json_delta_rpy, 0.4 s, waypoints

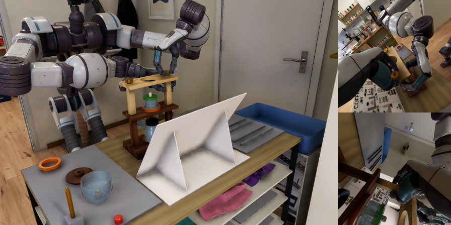R 681 130 247, 96 -8 -26, 8 100 0, 17, tips 21 38 152, 28 75 154, 5 76 154. L 689 129 327, 1 0 -100, 16 99 0, 21, tips 22 -38 153, 34 -81 154, 8 -77 154. Base. Camera 1549 -568 588, -72 58 -38, 64 77 -3

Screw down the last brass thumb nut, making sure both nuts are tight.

{"right": {"position": {"x": 0.5, "y": -1.7, "z": -1.3}, "rotation": {"roll": 0.1, "pitch": 0.1, "yaw": -0.5}, "grip": 0.02, "thumb": {"thumb_x": 5.5, "thumb_y": 32.1, "thumb_z": -12.0}, "index": {"index_x": 0.4, "index_y": -24.9, "index_z": -10.0}, "middle": {"middle_x": 0.9, "middle_y": -12.8, "middle_z": -5.8}}, "left": {"rotation": {"roll": 0.2, "pitch": 0.6, "yaw": 19.3}, "grip": 0.20, "thumb": {"thumb_x": -0.1, "thumb_y": 1.7, "thumb_z": 0.0}, "index": {"index_x": 0.2, "index_y": -2.1, "index_z": 0.1}, "middle": {"middle_x": 0.5, "middle_y": -1.4, "middle_z": 0.0}}, "base": {"forward": -0.3, "left": -0.4, "turn_left": 0.0}}
